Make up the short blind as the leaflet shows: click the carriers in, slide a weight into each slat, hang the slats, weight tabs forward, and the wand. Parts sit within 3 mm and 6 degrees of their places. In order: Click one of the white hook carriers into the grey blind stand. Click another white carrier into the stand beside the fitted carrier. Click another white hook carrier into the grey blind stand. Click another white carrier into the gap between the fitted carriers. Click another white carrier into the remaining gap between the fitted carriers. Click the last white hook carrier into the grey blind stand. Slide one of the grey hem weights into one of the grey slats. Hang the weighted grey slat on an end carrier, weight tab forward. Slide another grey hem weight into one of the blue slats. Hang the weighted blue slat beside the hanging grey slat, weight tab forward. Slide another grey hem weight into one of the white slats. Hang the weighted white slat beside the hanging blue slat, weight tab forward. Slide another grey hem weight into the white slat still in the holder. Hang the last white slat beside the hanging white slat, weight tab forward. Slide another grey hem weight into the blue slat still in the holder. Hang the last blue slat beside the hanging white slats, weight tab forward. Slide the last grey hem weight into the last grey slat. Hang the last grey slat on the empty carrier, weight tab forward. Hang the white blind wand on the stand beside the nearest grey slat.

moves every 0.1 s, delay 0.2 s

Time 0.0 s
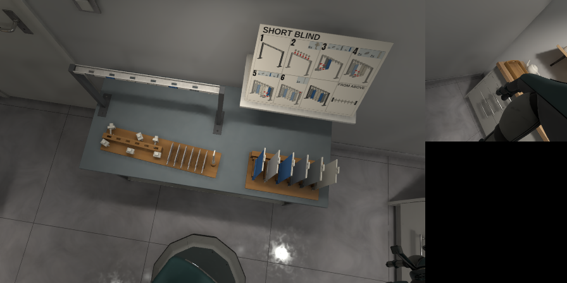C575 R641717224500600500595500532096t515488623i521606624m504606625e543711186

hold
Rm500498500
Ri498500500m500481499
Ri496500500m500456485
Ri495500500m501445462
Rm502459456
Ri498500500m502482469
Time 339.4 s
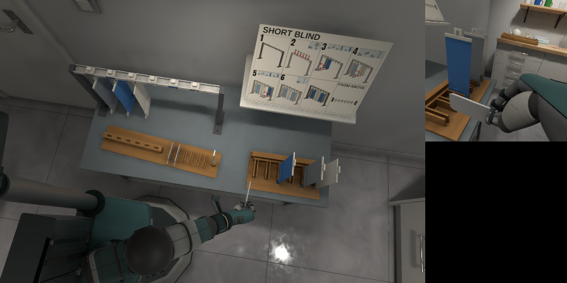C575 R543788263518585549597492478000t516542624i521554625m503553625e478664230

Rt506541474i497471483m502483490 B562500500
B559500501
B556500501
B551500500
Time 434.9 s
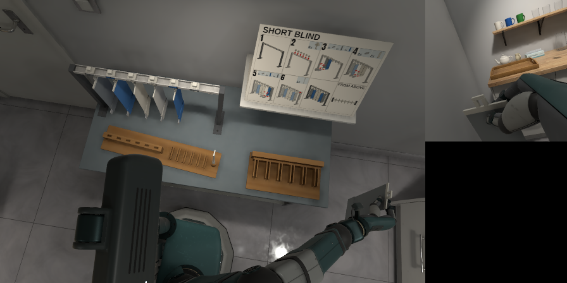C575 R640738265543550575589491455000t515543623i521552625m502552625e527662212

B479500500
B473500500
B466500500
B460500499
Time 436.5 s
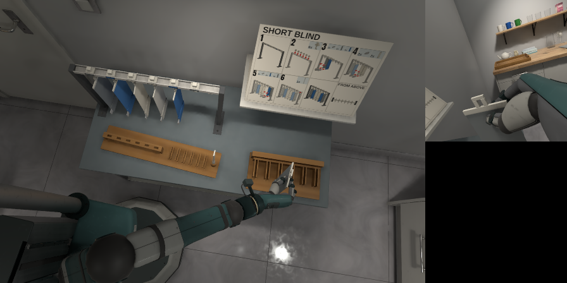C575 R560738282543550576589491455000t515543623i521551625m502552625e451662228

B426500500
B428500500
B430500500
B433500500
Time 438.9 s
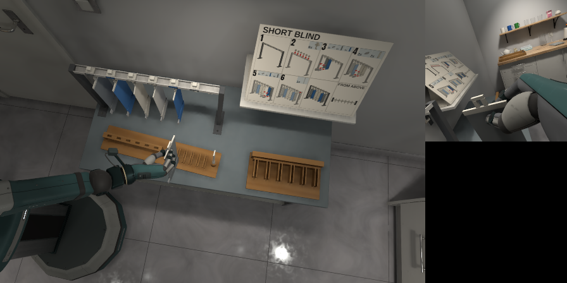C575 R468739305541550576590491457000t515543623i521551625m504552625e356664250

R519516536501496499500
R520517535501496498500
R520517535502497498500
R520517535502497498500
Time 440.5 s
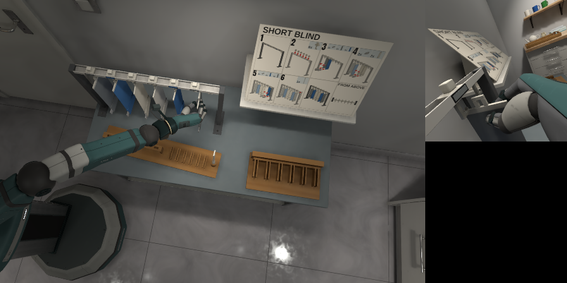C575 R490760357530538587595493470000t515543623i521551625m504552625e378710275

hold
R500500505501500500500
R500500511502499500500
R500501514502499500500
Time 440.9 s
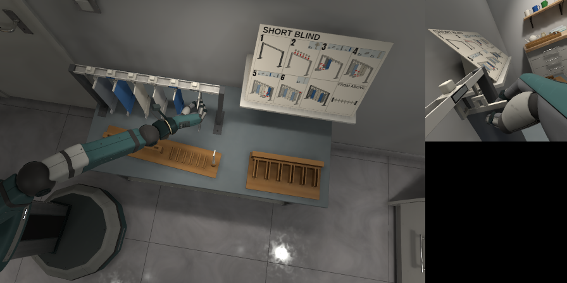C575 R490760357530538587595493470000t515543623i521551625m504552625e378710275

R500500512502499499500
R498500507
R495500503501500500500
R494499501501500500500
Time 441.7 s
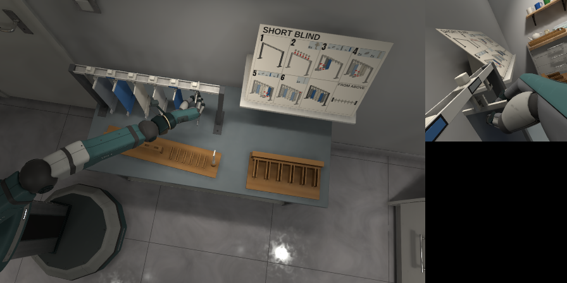C575 R487760363528535589596494472000t515543623i521551625m504552625e378713278

R499504500
R500504500
hold
R500500500500500500500
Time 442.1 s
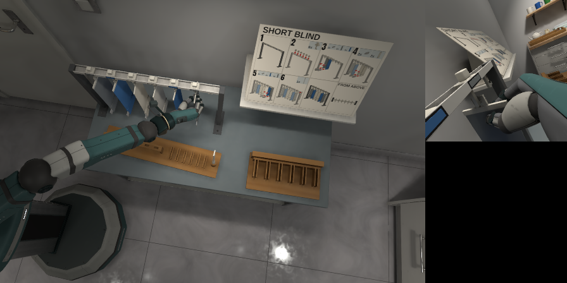C575 R487762363528535589596494472000t515543623i521551625m504552625e378713278

hold
Rt505531483i498476486m501488493
Rt501511496i499491497m500496498
Rt500499500i500501500m500501500
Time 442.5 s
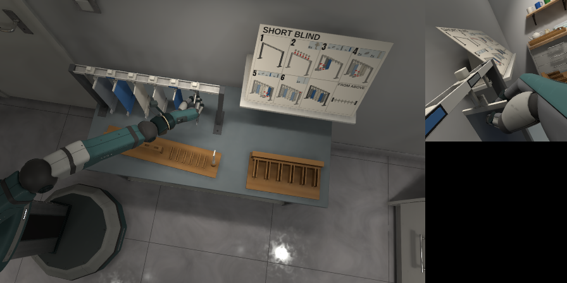C575 R487762363528535589596494472000t515542623i521551625m504552625e378713278

Rt500497500i500503500m500503500
Rt500496500i500505500m500505500
Rt500491500i500510500m500510500
Ri500508500m501507500
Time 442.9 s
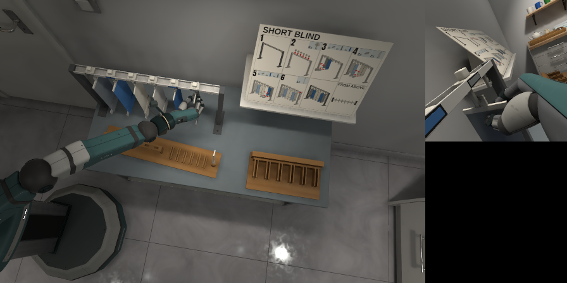C575 R487762363528535589596494472000t515539624i521554625m504554625e378713278

Rt500495500i500505500
R499500498i500501500
R498500489500501500500
R496499479500502500500
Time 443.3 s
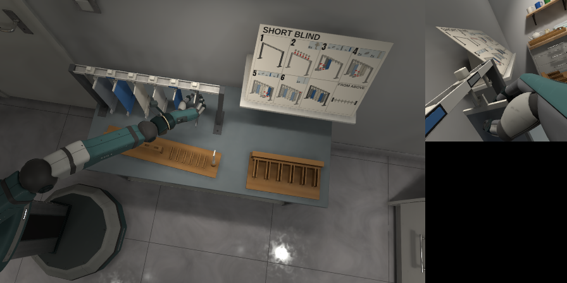C575 R487762363528535589596494472015t515532624i521562625m504562625e378713278

R495499474500502500500
R495500474499502500500
R496500477499502500500
R497500481500502500500
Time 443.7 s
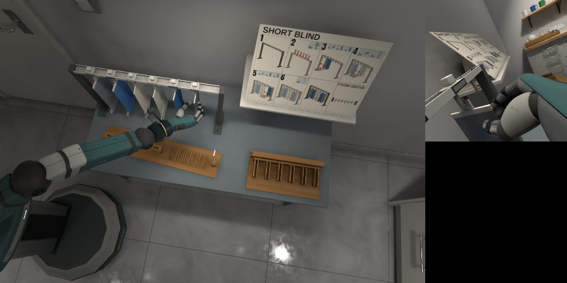C575 R485762354531535589595493469015t515532624i521562625m504562625e377706275

R498500489
hold
hold
hold
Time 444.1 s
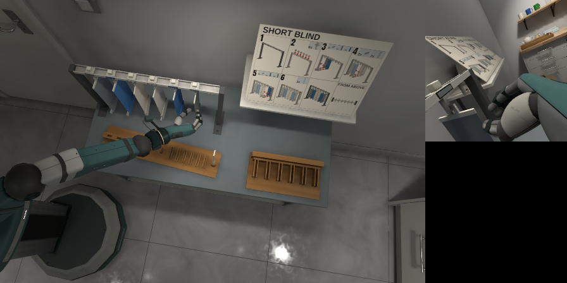C575 R485762348533535588594493467015t515532624i521562625m504562625e377701272

hold
hold
R499499501
hold
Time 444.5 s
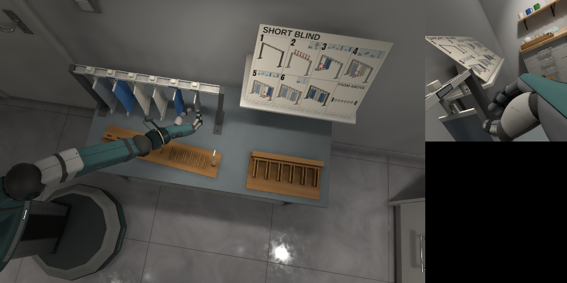C575 R485762348533535588594493467015t515532624i521562625m504562625e377701272

hold
hold
hold
hold
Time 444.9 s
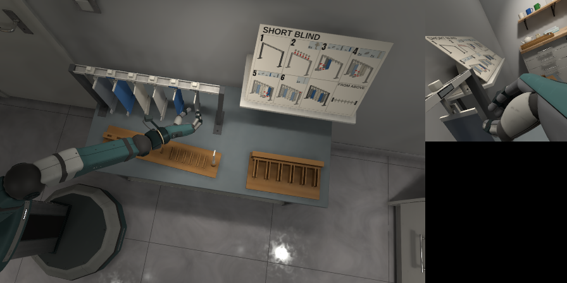C575 R484762348533535588594493467015t515532624i521562625m504562625e376700272

hold
Rt500497501i500504501m500498499
Rt500486503i499517503m500488489
Rt500470502i497532501m501480470
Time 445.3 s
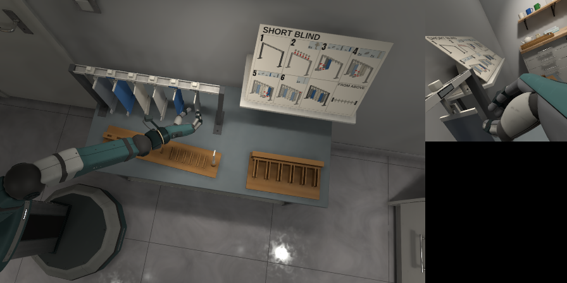C575 R484762348533535588594493467016t515531624i521563626m505562625e376700272

Rt500463498i495536497m501486460
Rt500470496i495526495m501495464
hold
Ri499505499m501500492
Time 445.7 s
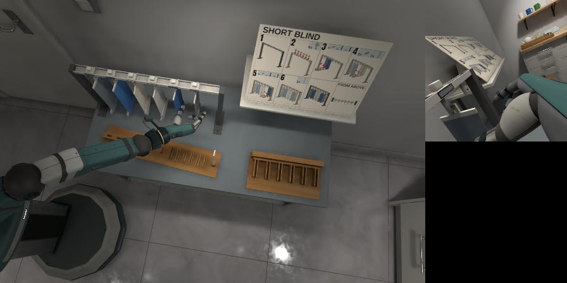C575 R484762348533535588594493467056t515499626i517598626m505543589e376700272

Rm501500497
hold
Rm500500499
hold
Rt500503501i500497501
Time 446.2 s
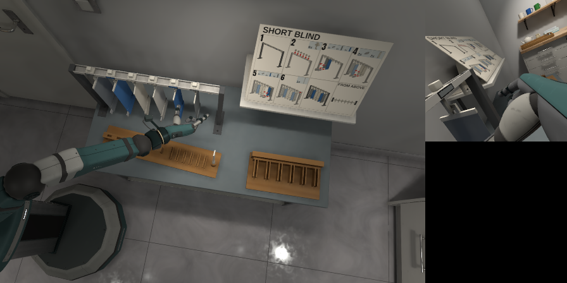C575 R484762348533535588594493467072t515488623i515606624m507544575e376700272

R495500498496499498500t500502501
R488501496491497496500t500504501i500495501
R476500495485495494500t501507502i500493502
R465498495481493493500t501503501i500497501
R456495498479491491500t500505500i500494500
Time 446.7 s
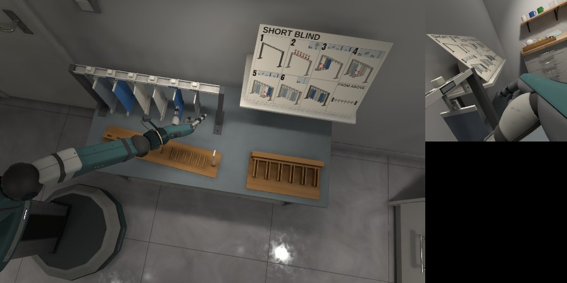C575 R482762347532540586595488470068t515490624i515602625m506543574e375698272

R450493502478489489500t500506500i500494500
R446492506478487487500t500510499i500490499
R445492508479487486500t500510500i500489500
R446494508479486485500t500510500i500489500
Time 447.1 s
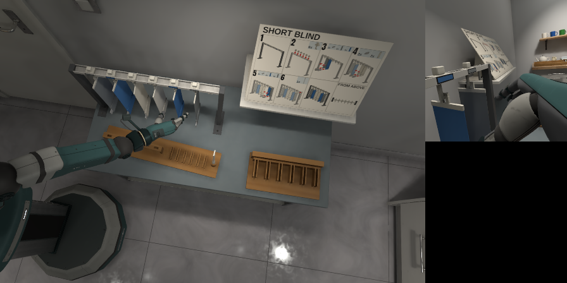C575 R462761345529561573594466492054t515499625i515593626m506543574e364681269

R446496509478485484500t500511500
R447498509478485483500t500510500i500490500
R448500508478484482500t500509500i500493500
R448501507478484480500t500509500i500488500
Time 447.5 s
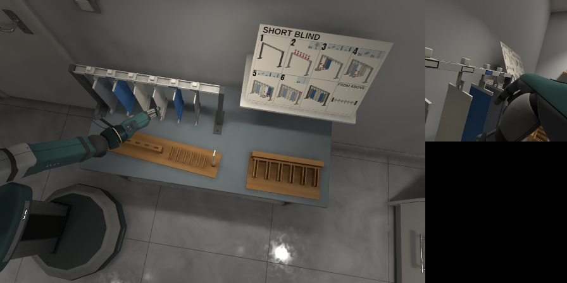C575 R440759347532575558581447524035t515512625i515581626m506543574e353671268

R448502506479484480500t500509500i500494500
R448503504479484479500t500509500i500494500
R449503502479483478500t500504500i500496500
R451503502480483477500t500502499i500496499
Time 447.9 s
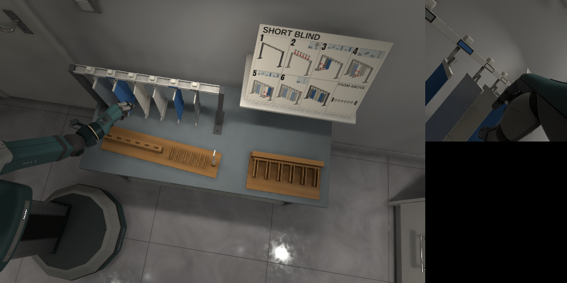C575 R419760348544579542554439558019t515523625i516570626m506543574e344665268

R455505503482484478500t501509497i501489497m500500498
R463507505484486480500t500502500i500499500m500501500
R472508508487488482500i499502501m500500501
R481507510490491486500t499497501m500500501
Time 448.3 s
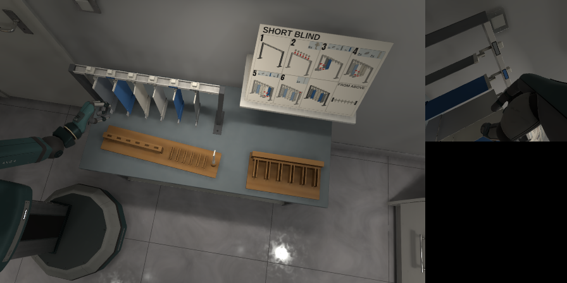C575 R400761348561572533517447583008t516530623i516562624m506543573e337662268

R488506509493493490500
R493503506496496494500
hold
hold
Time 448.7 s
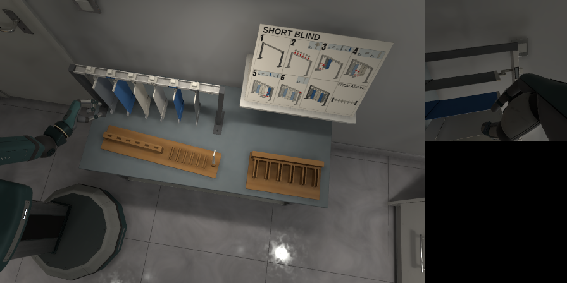C575 R394763350570564533498456590012t515528624i515566626m506543574e336663271

hold
B500500493
B500500478
R501500499 B500500465
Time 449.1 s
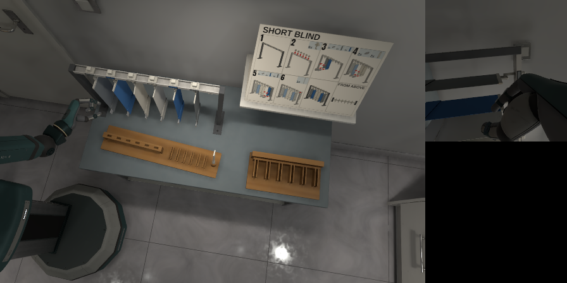C575 R393764351571563532497457590012t515527624i515566626m506544574e336663271

B500500463
B500500475
B501500491
R499500501 B505500500
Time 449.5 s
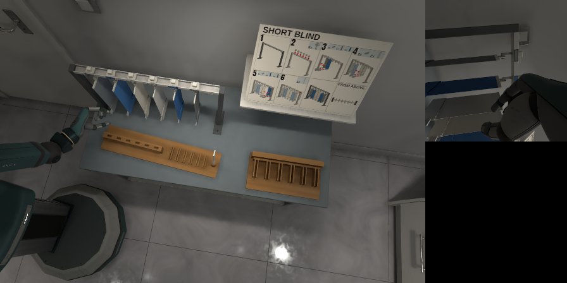C575 R404764341573563526505457590012t515527624i515566626m506544574e339663267

B510500502
R501500499 B516500501
B521500501
B526500500
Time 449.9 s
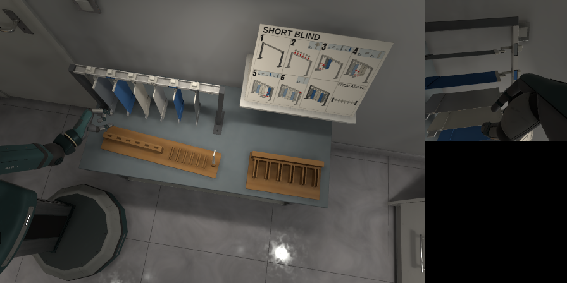C575 R407764340573563526505457590012t515527624i515566626m506544574e341663266

B531500500
B536500500
B541500500
B545500500
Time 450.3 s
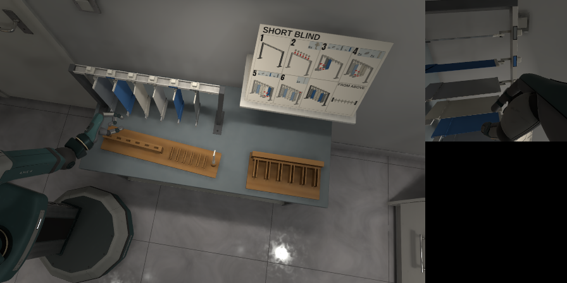C575 R418764336573563526505457590012t515527624i515566626m506544574e352663263

B550500500
B554500500
B558500500
B560500500
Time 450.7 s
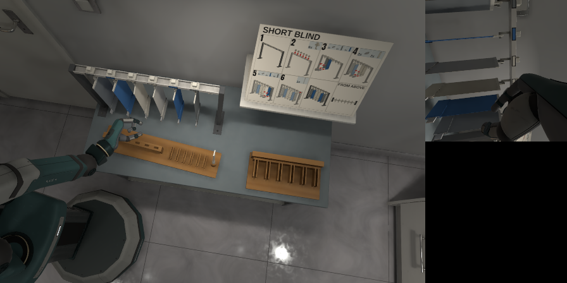C575 R437763330573563526505457590012t515527624i515566626m506544574e370663257

B563500500
B567500500
B569500500
B571500500
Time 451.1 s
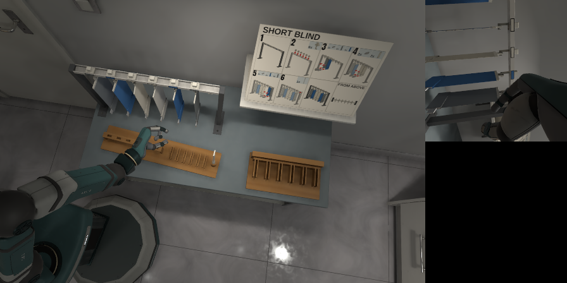C575 R462763323573563526505457590012t515527624i515566626m506544574e395663250

B572500500
B574500500
B575500500
B576500500
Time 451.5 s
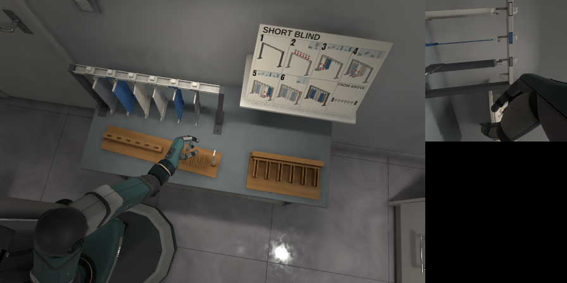C575 R492764314573563526505457590012t515527624i515566626m506544574e424663241

B576500500
B575500500
B574500500
B573500500
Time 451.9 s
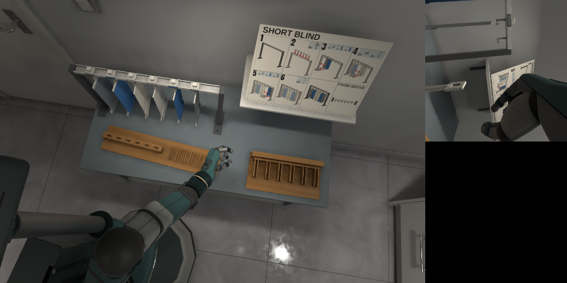C575 R523764304573563526505457590012t515527624i515566626m506544574e455663231

B572500500
B570500500
B569500500
B565500500
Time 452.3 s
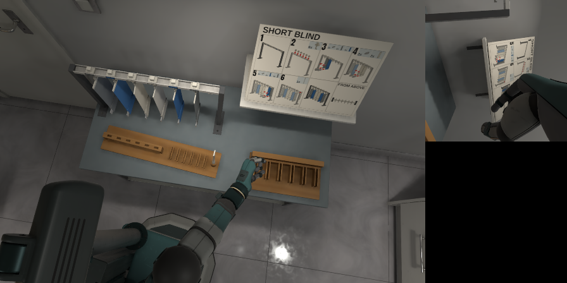C575 R557764294573563526505457590012t515527624i515566626m506544574e492663220

B563500500
B560500500
B556500500
B551500500
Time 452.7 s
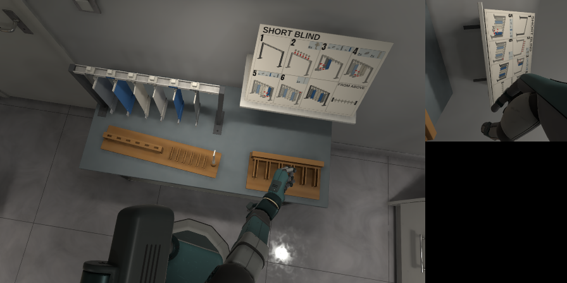C575 R580764286573563526505457590012t515527624i515566626m506544574e512663213

B548500500
B544500500
B539500500
B534500500
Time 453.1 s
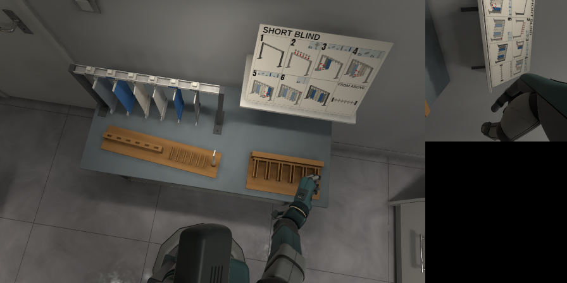C575 R603764279573563526505457590012t515527624i515566626m506544574e538663205

B529500500
B524500500
B519500500
B514500500
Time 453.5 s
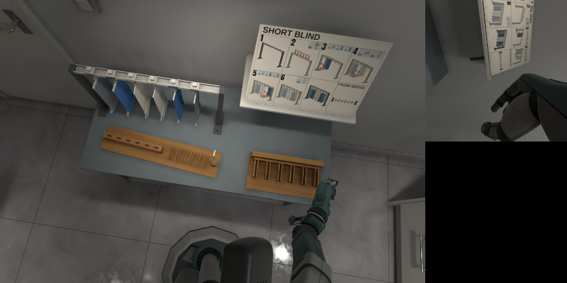C575 R615764275573563526505457590012t515527624i515566626m506544574e551663201

B508500500
B503500501
B500500508
B500500520
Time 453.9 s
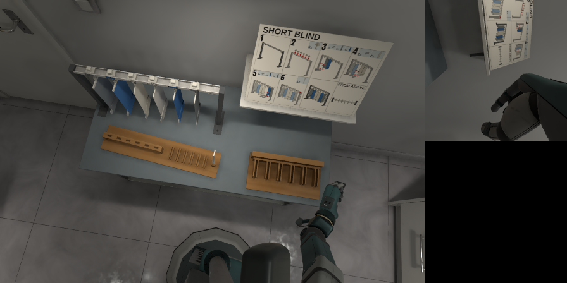C575 R619764274573563526505457590012t515527624i515566626m506544574e555663200

B500500534
R499500501 B500500546
B500500556
B500500565
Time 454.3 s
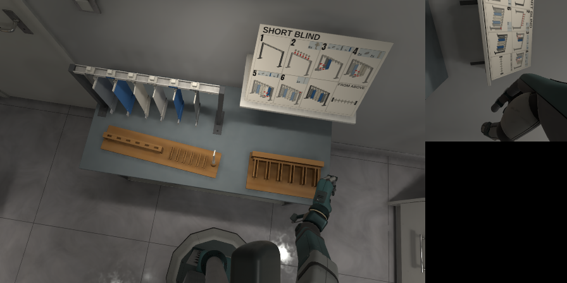C575 R611764282571563531499457590012t515527624i515566626m506544574e553663203

R500500500500500500500 B500500571
B500500576
R499500500 B500500577
B500500575
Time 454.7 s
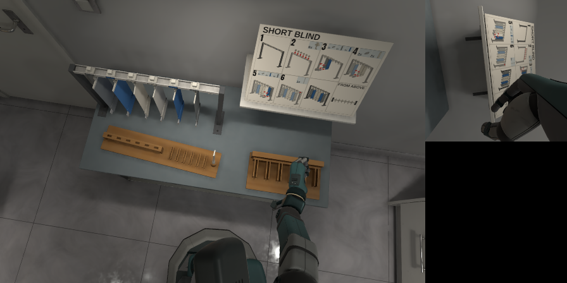C575 R586764300564563544481457588012t515527624i515566626m506544574e545663210

B500500571
B500500565
B500500557
B500500547
